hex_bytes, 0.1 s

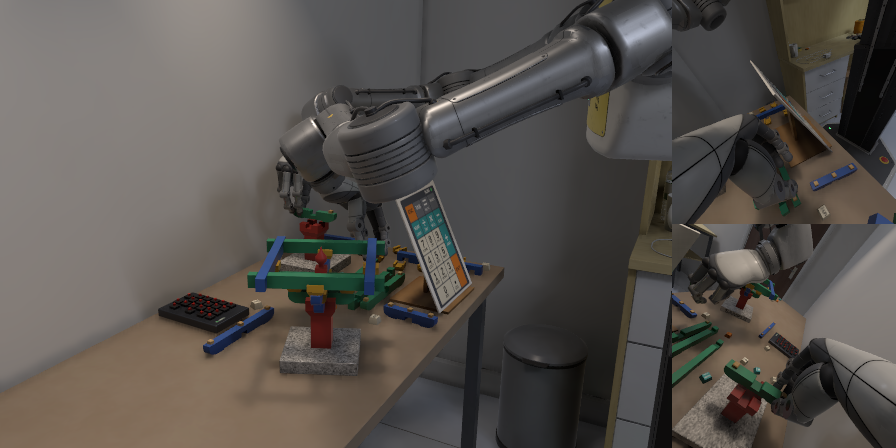R -83 373 1357, -6 99 -11, -48 -12 -87, 9, tips 16 35 135, 26 60 136, 7 61 135, -11 47 60. L 67 393 1122, 22 93 -29, -58 -11 -81, 26, tips 15 -30 134, 26 -71 135, 7 -72 135, -11 -43 72. Base. Camera 1288, 0 29 96, 100 0 0

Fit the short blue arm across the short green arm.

800800800800800800FFF8008008008008008008008008008008008008427F18FE7B282387FC05800800800800800800800800800800800800800800800
